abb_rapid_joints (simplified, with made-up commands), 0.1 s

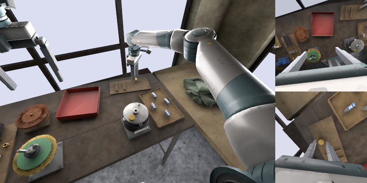R joints 92 21 -107 58 -80 78 -17, 772 -200 855, 0 0 -100, -79 61 0, 42. L joints 110 42 -83 111 -68 103 -107, 519 199 1123, 0 0 -100, 0 -100 0, 128. Torso joints 661. Base. Camera 134 -23 1387, 67 -20 -72, -29 -96 0
T_ROB_R: MoveAbsJ [92.3,21.2,-106.7,58.1,-79.8,77.8,-16.8], v10, fine, tool0;
T_ROB_R: g_MoveTo 42.4;
T_ROB_L: MoveAbsJ [110.3,41.7,-83.4,111.3,-68.2,102.8,-107.1], v10, fine, tool0;
T_ROB_L: g_MoveTo 128.0;
Set_torso [660.7];
Set_base [0.0,0.0,0.0];

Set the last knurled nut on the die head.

T_ROB_R: MoveAbsJ [90.9,20.9,-106.9,57.5,-80.3,76.7,-17.2], v100, fine, tool0;
Set_base [0.1,0.0,0.0];
